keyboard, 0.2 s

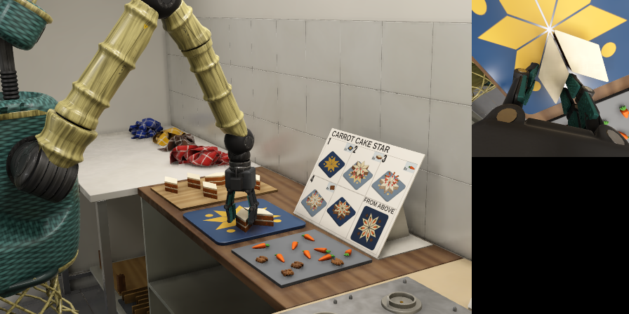R -5 626 1740, 0 100 0, 95 0 -32, 52. Base. Camera 677, -1 25 97, 100 4 0

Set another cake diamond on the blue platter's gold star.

> d2 r25 w12 q1
